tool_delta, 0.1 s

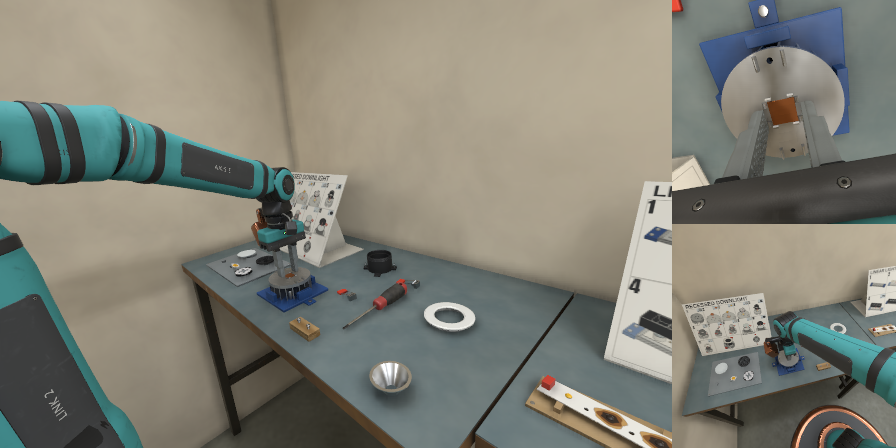R -162 330 765, 1 100 0, -75 1 -66, 31. Camera 399, -3 28 96, 99 11 0

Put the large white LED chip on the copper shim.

R481502486499498515500
